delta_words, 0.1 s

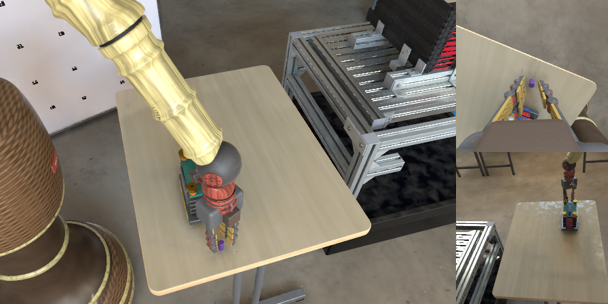R -10 793 438, 0 100 0, -75 0 -66, 30. Camera 1538, 1 74 67, 100 -1 0

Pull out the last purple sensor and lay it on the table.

R up 11 near 1 tipaway 0
